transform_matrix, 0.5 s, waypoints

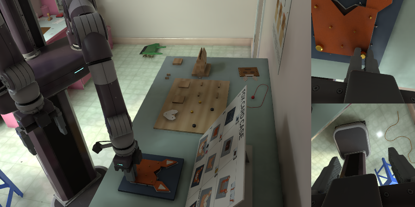R 287 -170 221, 0 0 -100, 0 -100 0, 94. L 460 -27 37, 0 0 -100, 42 -91 1, 11. Base. Camera 962 -363 746, -58 57 -59, 75 65 -11
right matrix: 1.000 0.000 -0.002 0.287 0.000 -1.000 0.000 -0.170 -0.002 0.000 -1.000 0.221; gripper: 0.094
left matrix: 0.907 0.422 0.005 0.460 0.422 -0.907 -0.004 -0.027 0.002 0.006 -1.000 0.037; gripper: 0.011
base: 0.000 0.000 0.000

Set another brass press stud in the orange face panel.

right matrix: 1.000 0.001 -0.002 0.287 0.001 -1.000 -0.002 -0.169 -0.002 0.002 -1.000 0.221
left matrix: 0.906 0.423 0.006 0.460 0.423 -0.906 -0.001 -0.027 0.005 0.004 -1.000 0.034; gripper: 0.000
